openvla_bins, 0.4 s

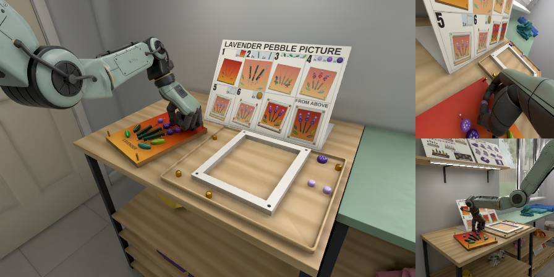R -82 -33 812, -15 80 59, 90 35 -24, 3, tips 22 39 129, 25 70 131, 8 53 78, -13 51 69. Base. Camera 416, -6 -85 -52

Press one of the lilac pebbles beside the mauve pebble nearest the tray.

128 137 133 129 128 128 0 128 129 128 129 127 128 128 129 126 128 129 127 128 128 128
